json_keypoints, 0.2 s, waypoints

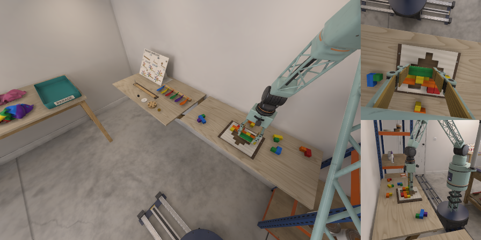R 717 281 80, 0 0 -100, -2 100 0, 81. Base. Camera 37 265 790, 49 47 -74, 69 -72 0
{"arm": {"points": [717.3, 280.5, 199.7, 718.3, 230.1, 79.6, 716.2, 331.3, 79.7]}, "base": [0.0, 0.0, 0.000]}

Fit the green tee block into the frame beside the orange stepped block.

{"arm": {"points": [716.6, 279.8, 198.1, 717.0, 235.7, 78.1, 716.0, 324.4, 78.2]}, "base": [0.2, 0.0, 0.000]}
